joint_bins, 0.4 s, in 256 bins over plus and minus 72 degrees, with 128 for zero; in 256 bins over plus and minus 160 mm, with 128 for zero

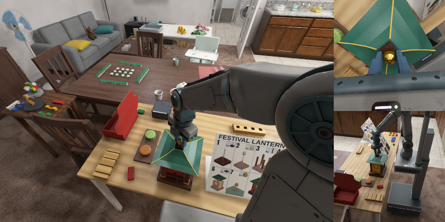R joints -11 5 23 126 -2 50 73, 359 193 263, -2 0 -100, -61 -79 1, 29. Torso joints 559. Base. Camera 3 168 775, 70 16 -69, 23 -97 0

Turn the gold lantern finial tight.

123 128 122 128 130 128 210 1 128 128 128 128
